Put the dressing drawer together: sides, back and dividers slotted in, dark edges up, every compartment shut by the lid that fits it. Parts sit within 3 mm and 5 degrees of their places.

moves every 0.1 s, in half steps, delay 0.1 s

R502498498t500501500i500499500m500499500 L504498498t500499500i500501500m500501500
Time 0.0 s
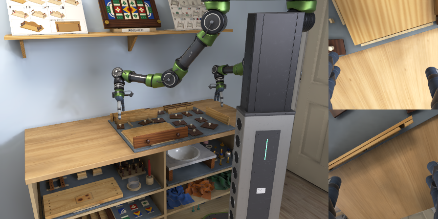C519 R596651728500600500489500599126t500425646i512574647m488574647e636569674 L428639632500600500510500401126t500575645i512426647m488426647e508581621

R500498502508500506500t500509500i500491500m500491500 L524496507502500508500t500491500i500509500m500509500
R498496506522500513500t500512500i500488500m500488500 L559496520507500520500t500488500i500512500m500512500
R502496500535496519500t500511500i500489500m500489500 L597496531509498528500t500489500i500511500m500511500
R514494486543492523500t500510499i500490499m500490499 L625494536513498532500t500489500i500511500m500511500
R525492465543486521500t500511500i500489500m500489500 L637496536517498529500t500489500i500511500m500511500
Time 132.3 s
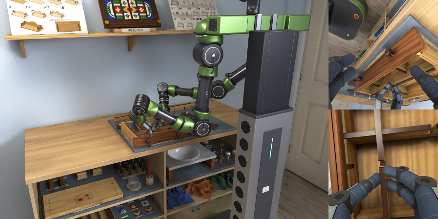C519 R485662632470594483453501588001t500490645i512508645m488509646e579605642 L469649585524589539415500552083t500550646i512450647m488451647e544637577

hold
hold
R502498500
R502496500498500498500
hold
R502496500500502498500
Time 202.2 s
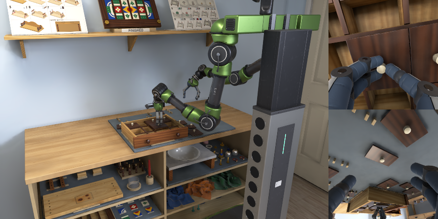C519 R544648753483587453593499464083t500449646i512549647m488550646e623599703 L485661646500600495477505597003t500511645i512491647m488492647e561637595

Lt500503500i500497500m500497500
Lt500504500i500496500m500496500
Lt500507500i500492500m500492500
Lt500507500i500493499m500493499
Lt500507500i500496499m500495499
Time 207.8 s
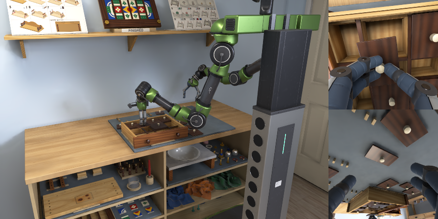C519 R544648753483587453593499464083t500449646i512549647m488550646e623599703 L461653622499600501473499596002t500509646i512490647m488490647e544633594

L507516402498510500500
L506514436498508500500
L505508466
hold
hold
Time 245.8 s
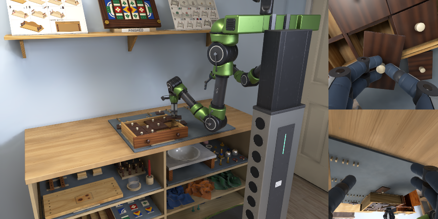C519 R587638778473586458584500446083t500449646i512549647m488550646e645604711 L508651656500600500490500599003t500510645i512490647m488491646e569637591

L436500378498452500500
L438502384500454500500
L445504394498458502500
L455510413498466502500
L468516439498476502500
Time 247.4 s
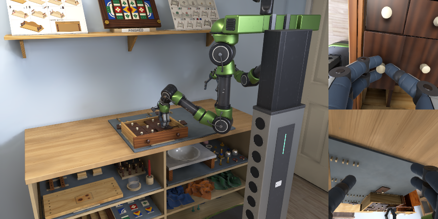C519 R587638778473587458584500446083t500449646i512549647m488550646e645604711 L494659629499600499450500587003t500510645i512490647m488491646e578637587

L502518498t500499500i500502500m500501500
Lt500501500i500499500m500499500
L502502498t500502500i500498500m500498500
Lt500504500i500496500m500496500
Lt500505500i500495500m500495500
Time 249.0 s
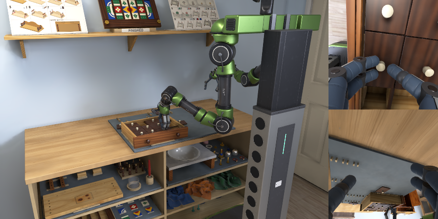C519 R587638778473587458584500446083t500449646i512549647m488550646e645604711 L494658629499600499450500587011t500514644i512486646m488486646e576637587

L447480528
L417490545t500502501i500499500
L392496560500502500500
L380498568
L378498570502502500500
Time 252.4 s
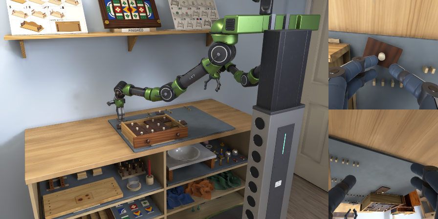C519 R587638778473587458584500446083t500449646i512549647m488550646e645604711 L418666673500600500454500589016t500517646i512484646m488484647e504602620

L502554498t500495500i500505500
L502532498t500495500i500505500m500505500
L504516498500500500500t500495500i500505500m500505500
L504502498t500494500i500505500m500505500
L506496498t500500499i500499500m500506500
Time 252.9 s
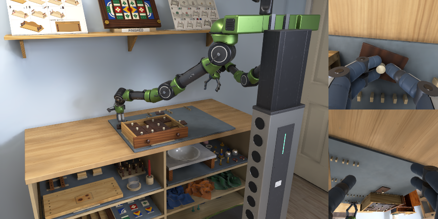C519 R587638778473587458584500446083t500449646i512549647m488550646e645604711 L418673673500600500454500589004t500511646i512489647m488489647e503599621

L506466496t500498499i500502499m500504499
L510432496t500495497i500504498
L518398491500498500500t500492497i500505498m500503498
L532388487500494500500t500494498i500504499
L543406481500492500500t500494498
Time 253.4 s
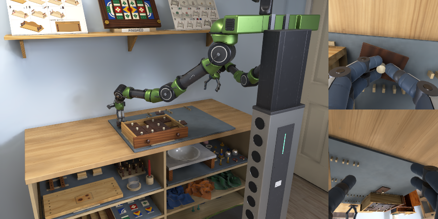C519 R587638778473587458584500446083t500449646i512549647m488550646e645604711 L419663672500600500453500588003t500510645i512490647m488491647e507605619

L553434478500490500500i500505498m500505498
L577464467500486498500t500494498
L603482457500480498500
L622492446500476498500
L630496444500476500500
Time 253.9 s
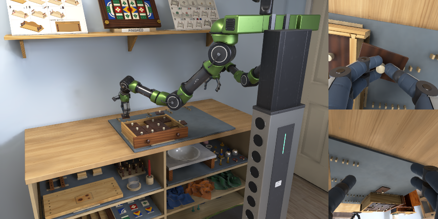C519 R587638778473587458584500446083t500449646i512549647m488550646e645604711 L433652666500600501445499583002t500510646i512490647m488490647e521619613

L626498446500476500500
L615504452500478500500
L585512465498484498500
L557520476498490498500
L530516487
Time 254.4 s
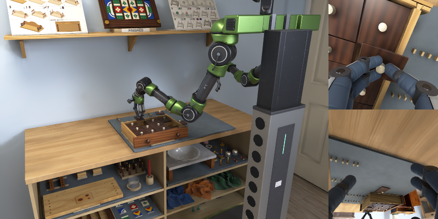C519 R587638778473587458584500446083t500449646i512549647m488550646e645604711 L456653656499600500433499574002t500510646i512490647m488490647e539630606

hold
hold
hold
hold
L500504500498500498500
L498510500496502498500
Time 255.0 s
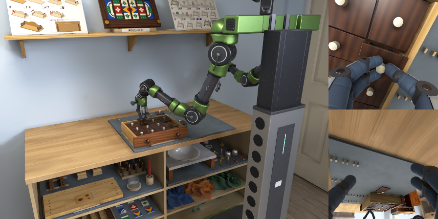C519 R587638778473587458584500446083t500449646i512549647m488550646e645604711 L458655656500600500432500573002t500510646i512490647m488490647e541631605

L498520500
L500526500
L502528500
L502526500t500496498i500504499m500504498
Lt500499500i500501500m500501500
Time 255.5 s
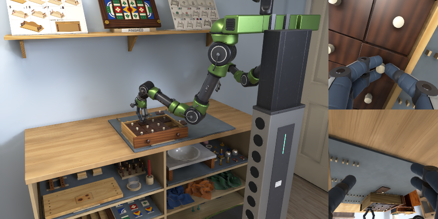C519 R587638778473587458584500446083t500449646i512549647m488550646e645604711 L457661656501600498433502574003t500510646i512490647m488490647e541631605

Lt500501500i500499500m500499500
Lt500502500i500498500m500498500
Lt500503500i500496500m500496500
Lt500504500i500495500m500495500
Lt500506500i500493500m500493500
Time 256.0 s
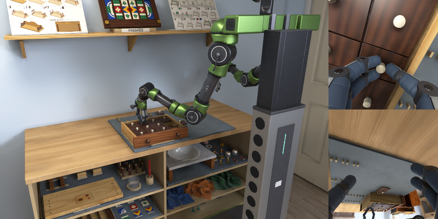C519 R587638778473587458584500446083t500449646i512549647m488550646e645604711 L457661656501600498433502574011t500514646i512486647m488486647e541631605

Li500497500m500496500
hold
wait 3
L502494500
L502478502
L502458504
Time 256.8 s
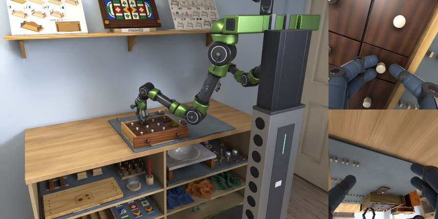C519 R587638778473587458584500446083t500449646i512549647m488550646e645604711 L457661656501600498433502574018t500518646i512483647m488483647e541631605

L504456514500502500500
L511466526500506500500
L520482559500512500500
L529490593500516500500
L536496621500520500500
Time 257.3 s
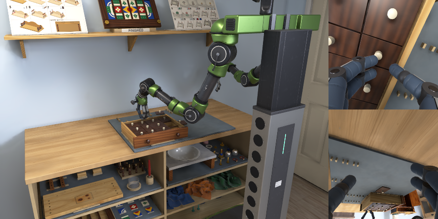C519 R587638778473587458584500446083t500449646i512549647m488550646e645604711 L460654664501600498437502577018t500518646i512483647m488483647e539629609

L540502633500522500500
L542506637502524500500
L542508637502524500500
L542510637504524500500
L540510637504524500500
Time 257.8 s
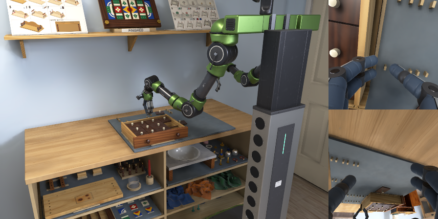C519 R587638778473587458584500446083t500449646i512549647m488550646e645604711 L468656692501600498450502587018t500518646i512483647m488483647e537625621

L542512635502524500500
L542510635502522500500
L542510635502522502500
L540510633504522502500
L538510629504522500500
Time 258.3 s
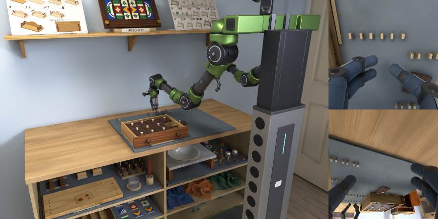C519 R587638778473587458584500446083t500449646i512549647m488550646e645604711 L475658718500600498463502593018t500518646i512483647m488483647e534616637

L538510621504522500500
L534514609502520500500
L529518593502516500500
L520514563502510500500
hold
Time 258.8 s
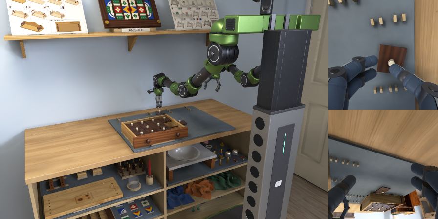C519 R587638778473587458584500446083t500449646i512549647m488550646e645604711 L482662741500600499477501597018t500518646i512483647m488483647e532601652

hold
hold
hold
hold
hold
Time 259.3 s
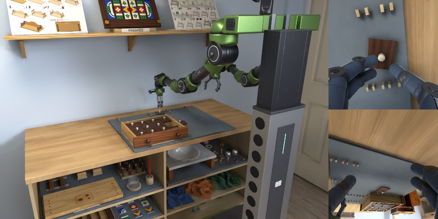C519 R587638778473587458584500446083t500449646i512549647m488550646e645605710 L483662744501600500478500598018t500518646i512483647m488483647e532600653

hold
L500498496
L500498494
hold
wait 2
L502528498500502502500
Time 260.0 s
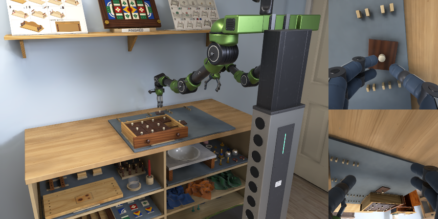C519 R587638778473587458584500446083t500449646i512549647m488550646e645604711 L482662744500600500478500598018t500518646i512483647m488483647e532600653

L504556498t500495500i500505500m500506500
L506568498t500494500i500506500m500507500
L504556496
L502532496t500494500i500506500m500507499
L502514496t500494500i500506500m500507499
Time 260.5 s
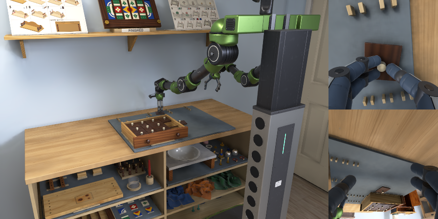C519 R587638778473587458584500446083t500449646i512549647m488550646e645604711 L483673744500600500479500598006t500512646i512489647m488489647e531598654

Lt500499499i500506499m500502499
L502498494t500497498i500503498m500504498
L502478494t500494496i500504497m500507497
L504454490t500493497i500503498m500506498
L507442476t500494498i500502499m500505498
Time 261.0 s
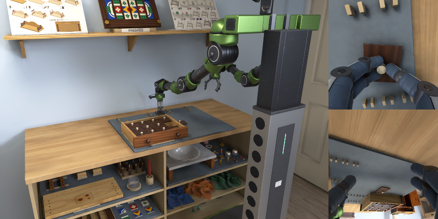C519 R587638778473586458584500446083t500449646i512549647m488550646e645604711 L483670744500600500479500598003t500511645i512492646m488490647e532600653

L515446456500498500500
L523452421500494500500
L531454395500492500500i500503499m500506498
L536454375500490500500
L538454367498490500500
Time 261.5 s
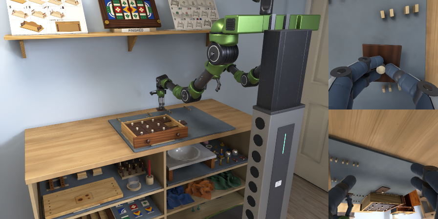C519 R587638778473586458584500446083t500449646i512549647m488550646e645605711 L487661729499600501475499597003t500511645i512491646m488490647e539616639

L540454365498490498500
L540456365498490498500
L540464365498490498500
L540474363498490500500
L539486361498490500500
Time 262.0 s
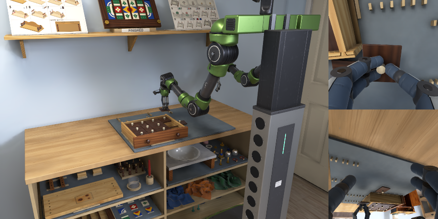C519 R587638778473586458584500446083t500449646i512549647m488550646e645604711 L495653701499600501469499595003t500511645i512492646m488490647e549629620

L541494361498490500500
L541498359498490498500
L541500359498490498500
L539500359498488498500
L539500359500488500500
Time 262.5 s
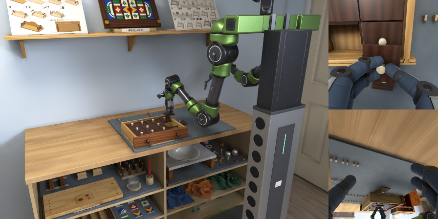C519 R587638778473586458584500446083t500449646i512549647m488550646e645604711 L504652670500600500461500592003t500511645i512492646m488490647e562636600

L539500361500490500500
L540500363500490500500
L538502373498490500500
L534506387
L525514415498494500500
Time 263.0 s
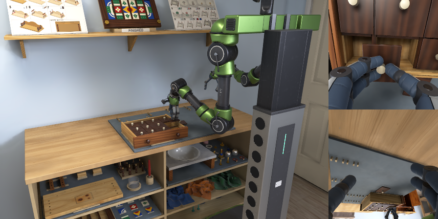C519 R587638778473586458584500446083t500449646i512549647m488550646e645604711 L511652646499600501455499589003t500511645i512492646m488490647e579637583

L516518443
L509516470
hold
L502504494
hold
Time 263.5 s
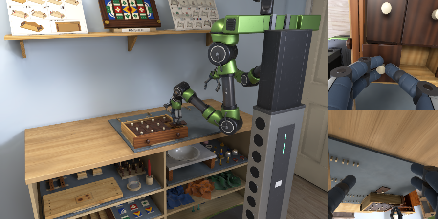C519 R587638778473587458584500446083t500449646i512549647m488550646e645604711 L513655639499600500454500589003t500511645i512492646m488490647e586636579

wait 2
R481502471504494496500t500508500i500493500m500491500 L500504500498504498500
R458506441510488494500t500512500i500489500m500488500 L500510502496508496500
R435510412516482489500i500489500m500488500 L500520502496508496500
R425510398520480489500t500512500i500489500m500488500 L500526500
R420510393522478489500t500512500i500488500m500488500 L502528498
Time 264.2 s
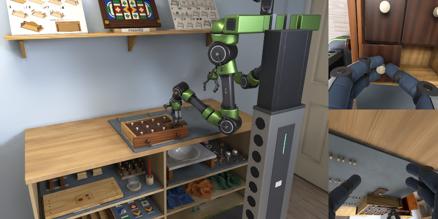C519 R581639769479590461588499452062t500460646i512540647m488539646e640610703 L513657639501600498457502590003t500511645i512492646m488490647e585636580

R418512389522478489500t500512500i500488500m500488500 L504526496t500496499i500502500m500505498
R418516389522478491500t500512500i500487500m500488500 L504518498t500499500i500501500m500502500
R418518389522478491500t500513500i500487500m500488500 L502508498500500500500t500501500i500499500m500499500
R418520389522478493500t500503499i500498499m500499500 Lt500502500i500498500m500498500
R416520387522478493500t500510497i500492498m500493498 L500496498t500504500i500496500m500496500
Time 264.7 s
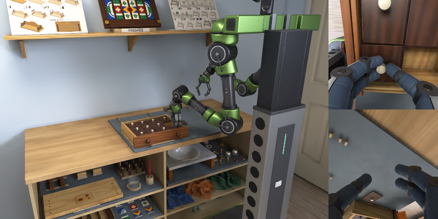C519 R562643745492596475594499467026t500478646i512522647m488522647e633618688 L513661639501600498457503590005t500512646i512491647m488489648e587636579

R416520387524478493500t500504500i500495500m500497500 L498482498t500505500i500495500m500496500
R418520387524478493500i500496500m500496500 L494466494t500506499i500493499m500494499
R418520387524478495500i500497500m500497501 L486460488t500503500i500495500m500496499
R418522387524478497500t500509497i500493498m500493498 L473464479i500497500m500498499
R418522387524478497500t500520491i500484494m500485494 L451470464
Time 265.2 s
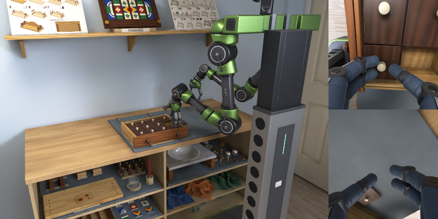C519 R545648722499600491598499482016t500483645i512517646m488517646e627622674 L511656637501600498457503590017t500518645i512484646m488483647e584636581

R418522387524478497500t500499500i500500501m500499500 L428472448502500502500
R420522387524478499500i500504502 L414472437
R420522387524478499500 L410474435502500502500
R424522390524478501500m500504502 L416474439
R429520398522480501500 L428478446
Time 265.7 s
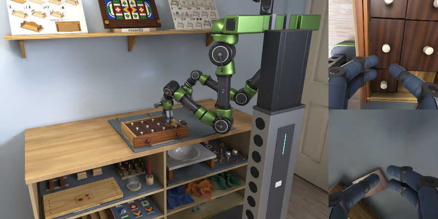C519 R529652702501600507600499496014t500484645i512515646m488515646e621623663 L496651627501600499457501590017t500518646i512484646m488483646e573637589

R447522424516484501500 L453484464500500502500
R466524449510490502500 L477490481
R485536474506494502500
R496546488
R502540496 L502498500
